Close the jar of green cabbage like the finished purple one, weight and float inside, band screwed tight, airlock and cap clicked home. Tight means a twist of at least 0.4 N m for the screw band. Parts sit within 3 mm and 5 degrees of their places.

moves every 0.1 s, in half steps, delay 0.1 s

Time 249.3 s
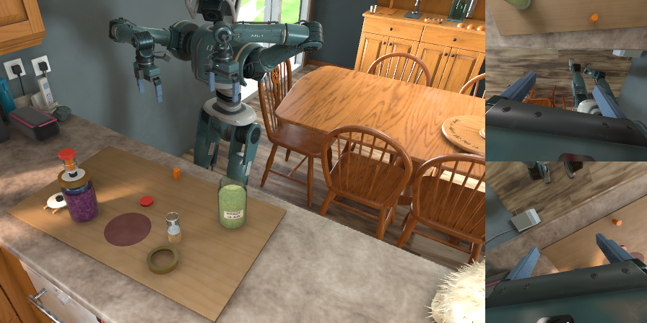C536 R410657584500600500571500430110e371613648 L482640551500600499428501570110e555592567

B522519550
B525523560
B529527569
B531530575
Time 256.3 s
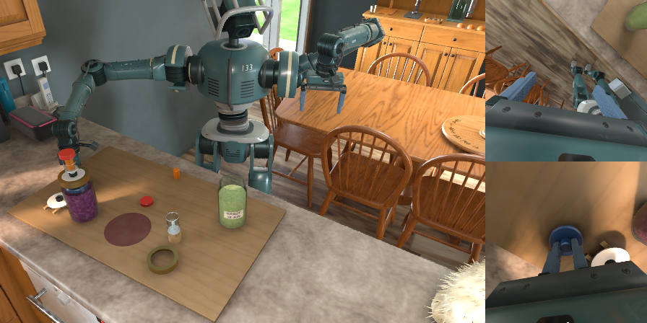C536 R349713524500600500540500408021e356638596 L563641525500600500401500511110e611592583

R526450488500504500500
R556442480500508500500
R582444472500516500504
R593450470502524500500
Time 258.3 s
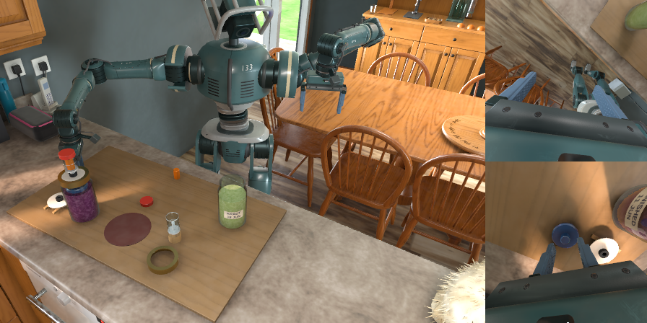C536 R352703523500600500522500402042e356637597 L563641525500600500401500511110e611592583

R500500500
hold
hold
hold
R498520502
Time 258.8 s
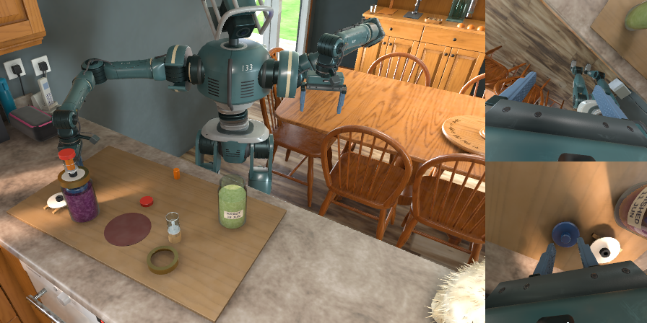C536 R352703523500600500522500402042e356637597 L563641525500600500401500511110e611592583

R496540501
R495544503
R498534500
R500526500
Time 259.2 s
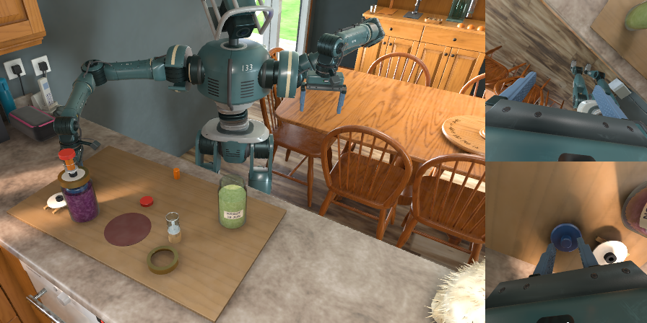C536 R351711523500600500522500402042e356638596 L563641525500600500401500511110e611592583

R500520500
R500512500
R500504500
hold
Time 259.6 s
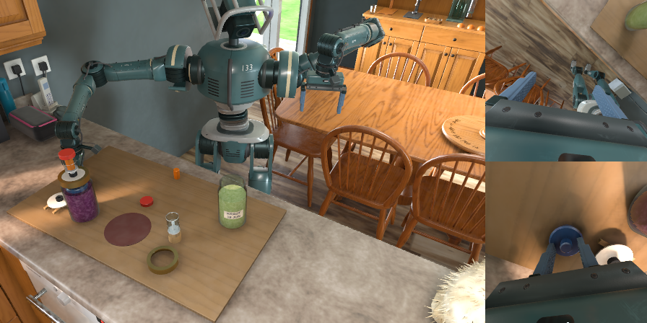C536 R351714523500600500522500402042e356639595 L563641525500600500401500511110e611592583

hold
R500500500500500500474
hold
hold
hold
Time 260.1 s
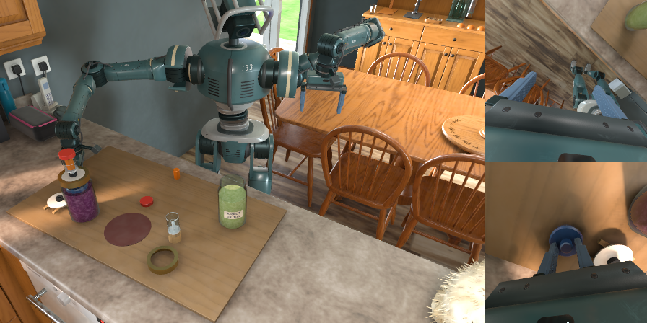C536 R351714523500600500522500402028e356639595 L563641525500600500401500511110e611592583

hold
hold
R502488500500500500494
R508468499
R527450495498504500500
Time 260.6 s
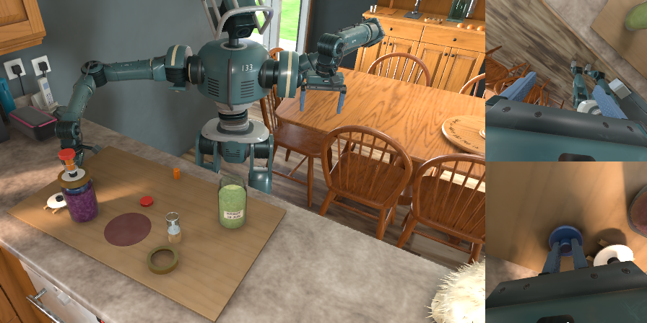C536 R351713523500600500522500402021e356639595 L563641525500600500401500511110e611592583

R556442492498508500500
R582442486500514500500
R596448484500522500500
R601456481500532498500
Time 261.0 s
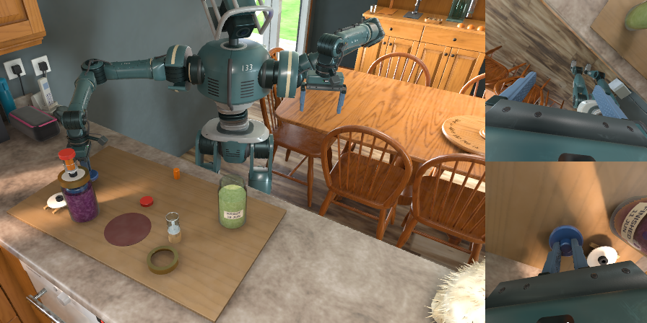C536 R364701521500600500514500401021e356637595 L563641525500600500401501511110e611592583

R603460480500540498500e505488460 Le500500500
R603462478500546498500e509486451
R604460476500548500500e512486443
R604464474500550498500
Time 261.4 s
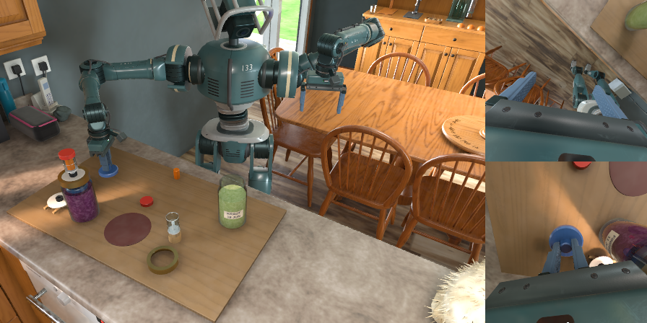C536 R383694518500600500490500401021e357635589 L563641525501600500401501511110e611592583

R604466474500550498500
R603468471500550498500
R603466469500550500500
R605468470500550500500e538482421
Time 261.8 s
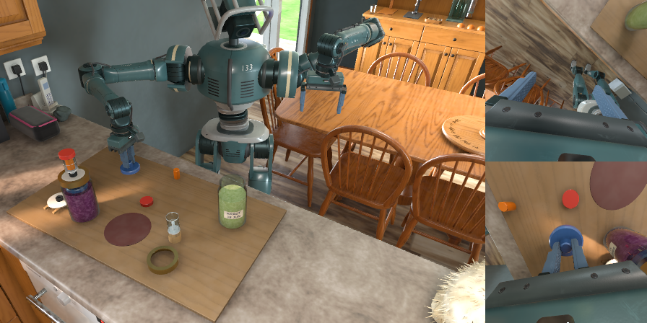C536 R407686512500600500452500412021e363632570 L563641525501600500401501511110e611592583

R603468469498548500500e544476424
R601468467498548498500
R604470466500550498500
R604470464500550498500
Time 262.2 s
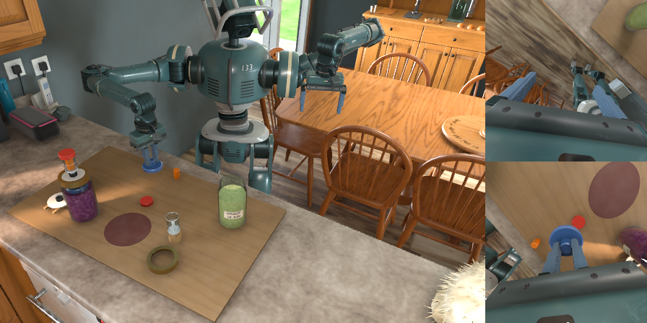C536 R425680507500600500428500430021e371629558 L563641525500600500401501511110e611592583

R602470463500550500500
R600470463500550500500
R600472461500550500500
R600474461498548500500
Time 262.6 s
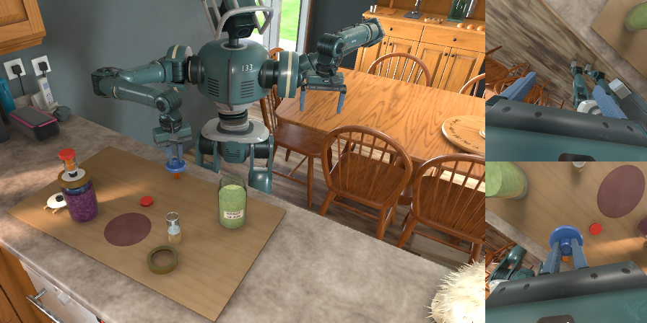C536 R446674499500600500408500460021e386625543 L563641525501600499401501511110e611592583

R601474459498548500500e594472454
R601474457498546498500
R597476454500540500500
R597478454500532500500
